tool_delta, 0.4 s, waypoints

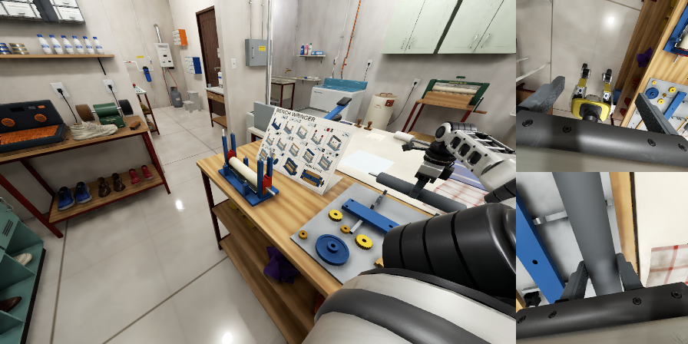R 543 390 451, 0 100 -1, 77 1 64, 43. L -245 -37 180, 0 100 0, 77 0 64, 110. Base. Head -40 34. Camera 495, 0 56 83, 100 0 0

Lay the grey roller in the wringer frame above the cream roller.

R592425406499500501492 L500499500500500500500 B500500500
